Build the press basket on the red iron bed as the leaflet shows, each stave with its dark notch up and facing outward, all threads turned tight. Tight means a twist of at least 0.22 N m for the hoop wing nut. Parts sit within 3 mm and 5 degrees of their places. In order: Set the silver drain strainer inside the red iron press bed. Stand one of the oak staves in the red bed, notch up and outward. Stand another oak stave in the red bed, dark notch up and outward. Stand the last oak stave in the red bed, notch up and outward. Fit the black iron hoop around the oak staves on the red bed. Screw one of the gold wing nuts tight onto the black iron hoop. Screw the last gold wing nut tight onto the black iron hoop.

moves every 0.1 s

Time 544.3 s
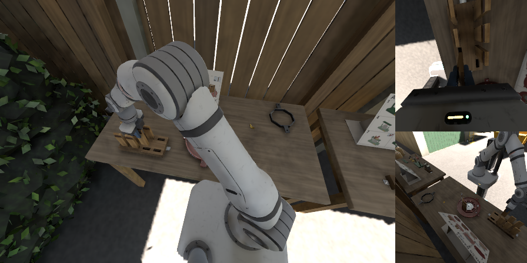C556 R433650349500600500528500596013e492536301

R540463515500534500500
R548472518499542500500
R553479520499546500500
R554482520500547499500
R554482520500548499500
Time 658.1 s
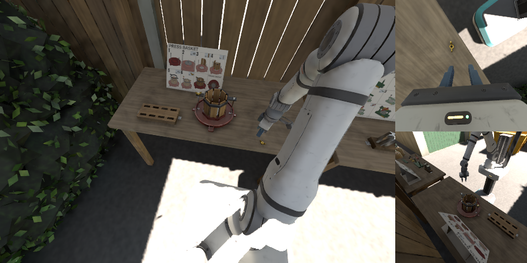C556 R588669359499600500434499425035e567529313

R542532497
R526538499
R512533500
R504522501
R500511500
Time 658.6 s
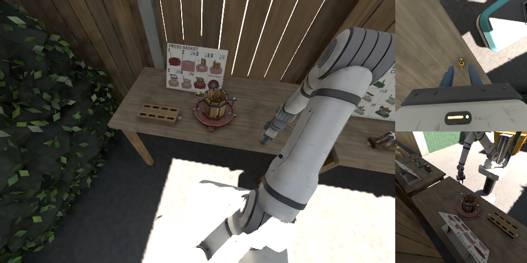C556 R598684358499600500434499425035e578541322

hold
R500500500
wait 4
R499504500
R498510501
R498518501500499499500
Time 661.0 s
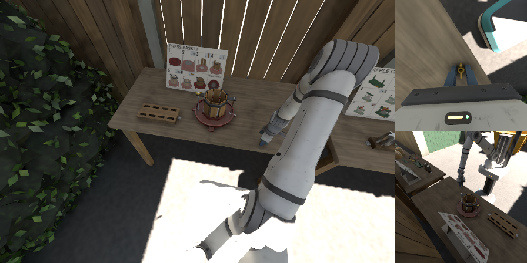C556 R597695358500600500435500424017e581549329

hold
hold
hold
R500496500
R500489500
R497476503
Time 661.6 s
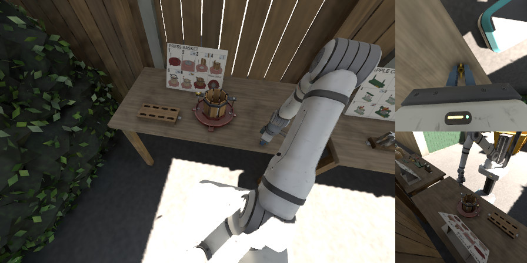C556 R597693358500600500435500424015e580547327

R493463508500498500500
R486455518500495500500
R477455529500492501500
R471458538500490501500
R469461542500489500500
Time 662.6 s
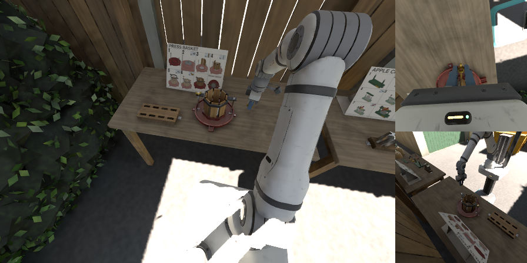C556 R571650394500600500462500408015e557534322

R469463541500489501500
R472468537501491501500
R477475531501492500500
R483490523500494500500
R490509515500496500500
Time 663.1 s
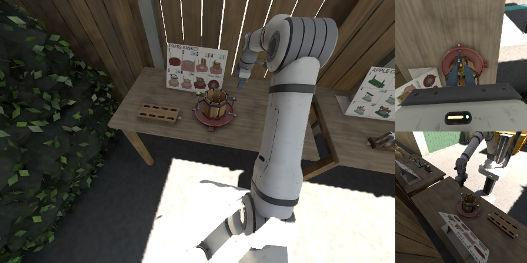C556 R558636412500600500477500403015e550538328

R495519508
R498519502
R500513499
R501506500
R500502500
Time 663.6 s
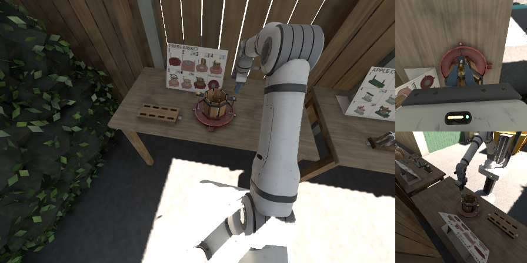C556 R557644414500600500479500402015e550542332

hold
hold
hold
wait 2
R500505500
R499512500
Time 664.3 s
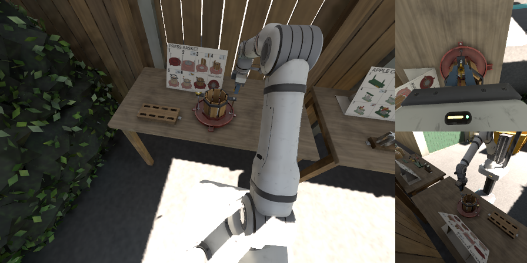C556 R556645414500600500479500402015e550542332

R499517500
R500518501
R500516500
R500513500
R501509499
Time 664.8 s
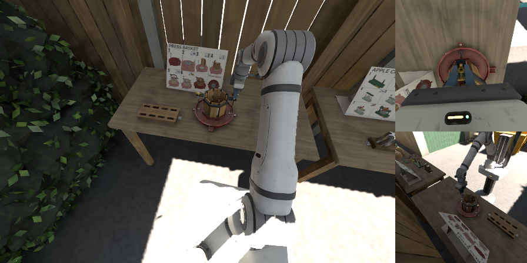C556 R556654414500600500479500402015e550546335

R502506500
R501503500
R499502500
hold
R500501500
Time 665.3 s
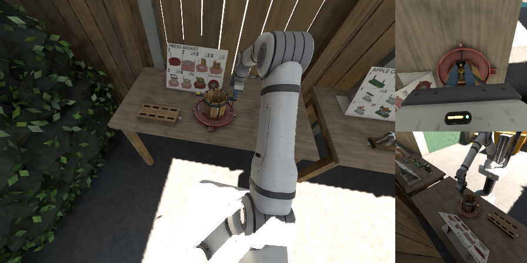C556 R556656414500600500479500402015e550547336

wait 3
R500501500
R500502500
R500503500
R500503500500501500500
R500502500500508500500
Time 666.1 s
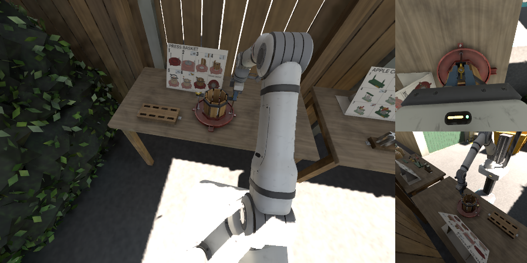C556 R556657414500600500478500402015e550547336

R500502500500517500500
R500502500500528500500
R500502500500537500500
R500502500500543501500
R500502500500545501500
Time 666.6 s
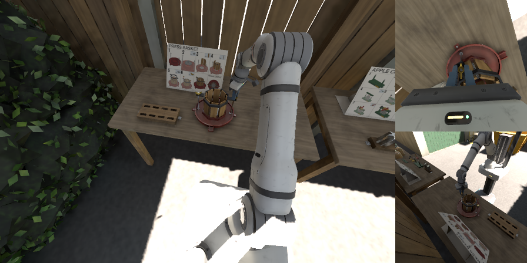C556 R556657414500600500431500428015e550547336

R500502500500542500500
R500502500500534500500
R500502500500520500500
hold
hold
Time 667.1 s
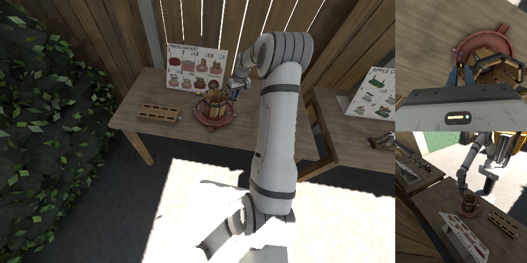C556 R556657414500600500405500469015e550547336

hold
R500502500500501500521
hold
hold
hold
hold
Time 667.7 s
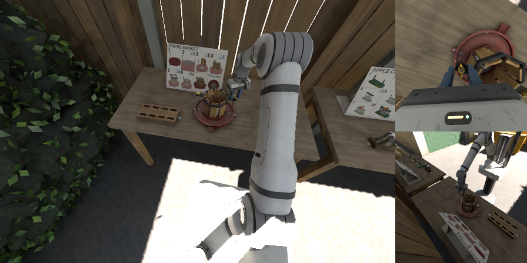C556 R556657414500600500405500470036e550547336

hold
R500498500
R500494500
R498492499
R495494498
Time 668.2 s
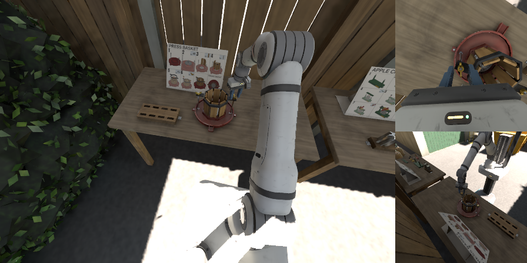C556 R556655414500600500405500470036e550546336

R495497492500497500500
R499499484500492500500
R498499481500488500500
R490499483500487500500
R484500493500487500500
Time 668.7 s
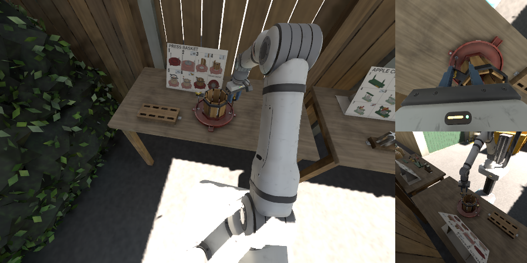C556 R552655407500600500411500454037e548541331

R483501503500488500500
R486500512500488500500
R490500517500487500500
R497500518500487500500
R508500515500487500500
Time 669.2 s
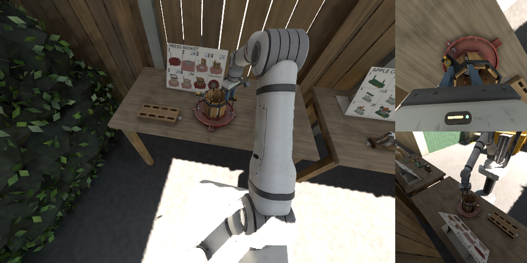C556 R548655413501600500425500434035e546545334

R517500508500487501500
R521500498501487500500
R522500490501487500500
R520500483500488500500
R513500480500488499500
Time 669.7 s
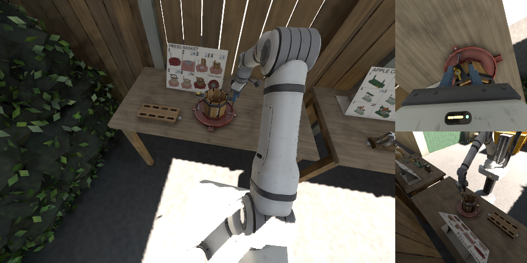C556 R558655410499600500442500418036e550544333

R500500480500488499500
R490500485500488500500
R484500493499487500500
R482500503500487500500
R482500509500487500500
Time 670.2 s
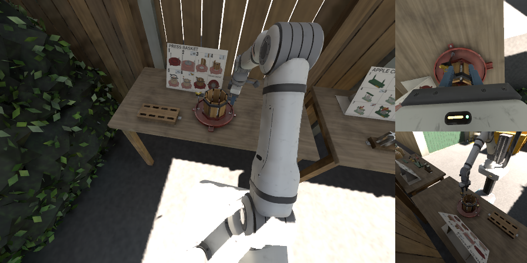C556 R552655406500600500463500407036e548541330

R488500513500487500500
R499500517500488500500
R511500516500488500500
R519500510500487500500
R523500502501487500500
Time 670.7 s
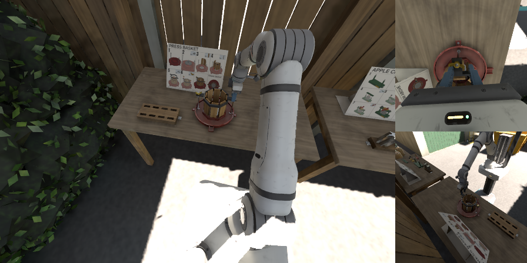C556 R554655412500600500484500401035e549545334

R525500495501488500500
R521500489500488500500
R511500483500488500500
R500499483500487499500
R490500486500487499500
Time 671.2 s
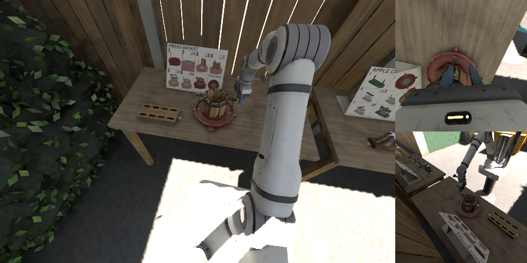C556 R560655406500600501511501401036e552542331

R483500492500487500500
R480500498499488500500
R483500505499488500500
R490500515500487500500
R501500519500487500500
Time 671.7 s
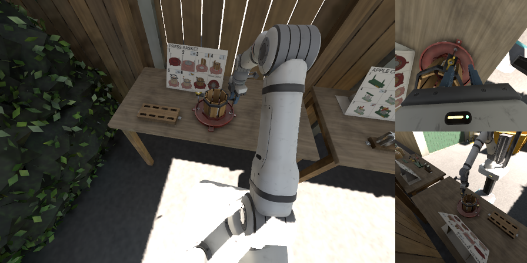C556 R553655409501600500534500406035e548542332

R511500518500487501500
R519500513501488501500
R524499509501488500500
R523500502501488499500
R518500492500488499500
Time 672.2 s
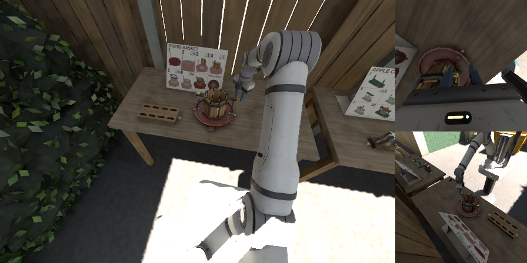C556 R562656413500600500553500415036e553546335

R508500484500487500500
R498500482500487500500
R490500484500488500500
R484499488500488500500
R482499495499487500500
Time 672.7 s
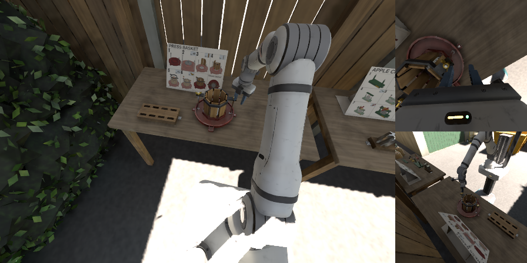C556 R560655406500600501573501431036e552541331

R483499508499487500500
R491501517500487500500
R500501521500487500500
R509500521500487500500
R515500520501488500500
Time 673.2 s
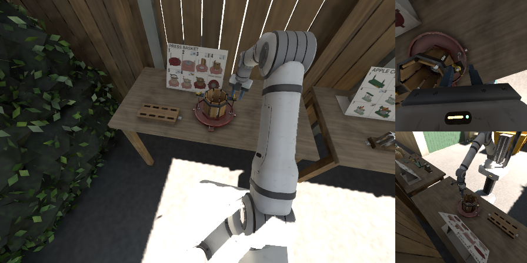C556 R559656415500600500587500451036e551546335

R508501511501491500500
R491501497
R484502492500499500500
R490504495
R498504499
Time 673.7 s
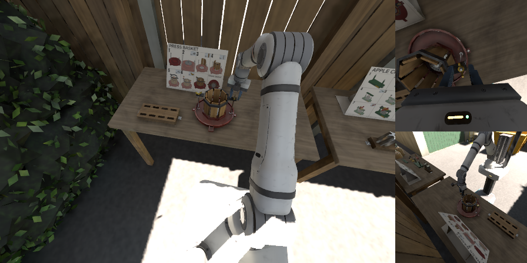C556 R556657414500600500590500457036e550547336

hold
hold
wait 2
R500500500500500500471
hold
hold
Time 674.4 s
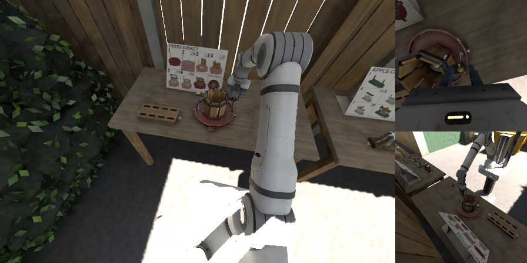C556 R556657414500600500590500457036e550547336

hold
hold
hold
hold
hold
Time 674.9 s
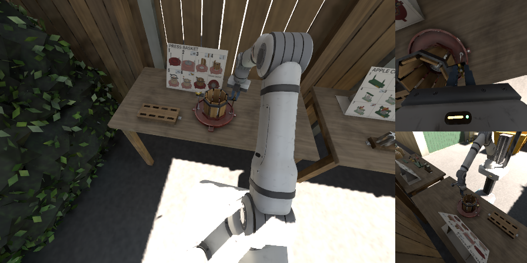C556 R556657414500600500590500457015e550547336

R500500500500503500500
R500500500500510500500
R500500500500521500500
R500500500500533500500
R500500499500541500500
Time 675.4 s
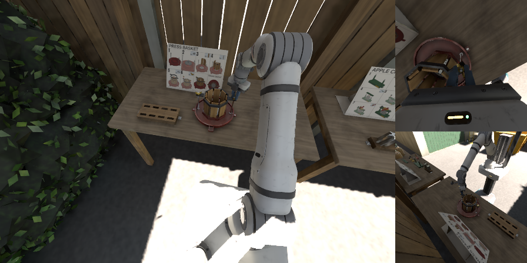C556 R556657414500600500567500426014e550547336

R500500499500544501500
R500500500500545501500
R500500500500546501500
R500500500500546500500
R500500500500546500500
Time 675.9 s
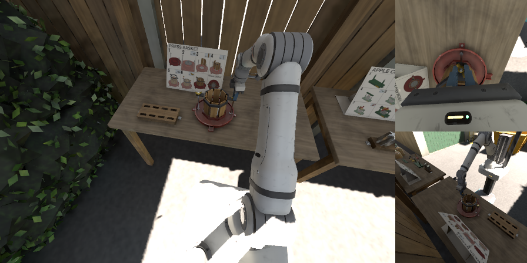C556 R556657414500600500489500401014e550547336

R500500500500546500500
R500500500500546501500
R500500500500546501500
R500500500500545500500
R500500500500538500500
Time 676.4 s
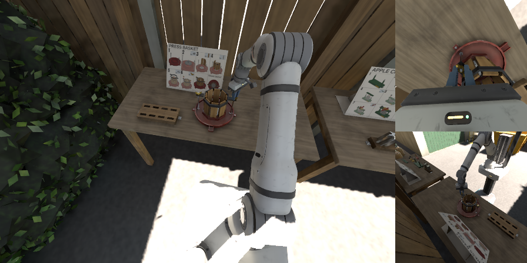C556 R556657414500600500419500441015e550547336

R500500500500527500500
R500500500500517500500
hold
hold
hold
R500500500500502500523
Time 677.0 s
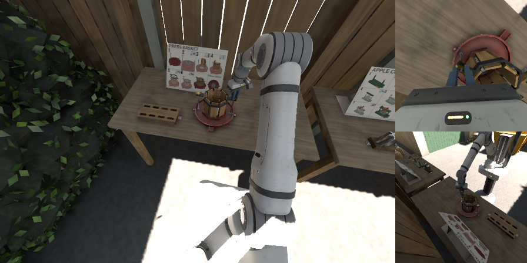C556 R556657414500600500409500457015e550547336

hold
hold
hold
hold
hold
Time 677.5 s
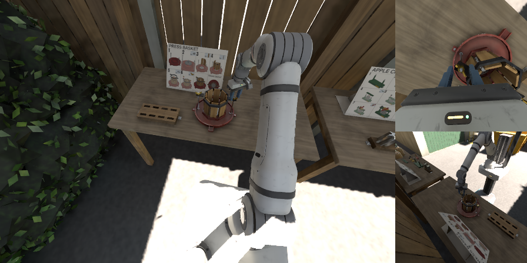C556 R556657414500600500409500459038e550547336

R500496500
R500490499
R500479499
R500467498
R499458491
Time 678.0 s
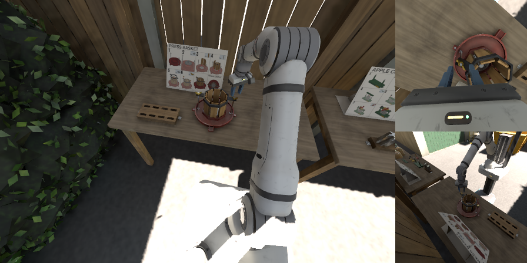C556 R556647414500600500409500459038e550544333

R499454480
R498458470
R498468465
R498479469
R498487479
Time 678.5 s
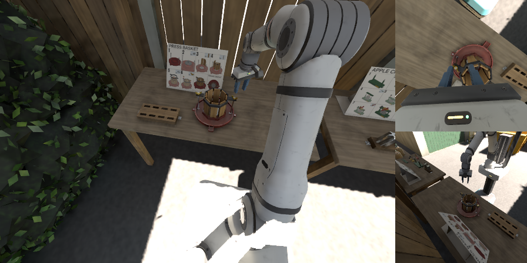C556 R555629399500600501409500459038e549529317

R499494489
R500498496
hold
R500500500
hold
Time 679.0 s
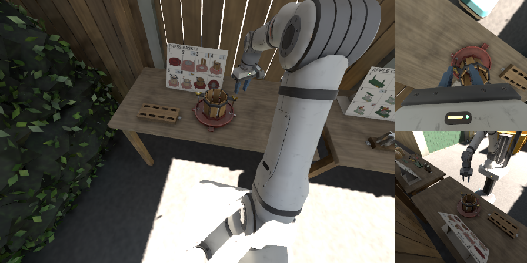C556 R555628397500600500409500459038e549527314

hold
hold
hold
hold
hold
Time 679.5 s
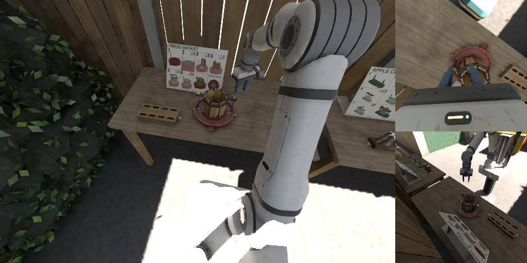C556 R555628397500600500409500459038e548527314

done
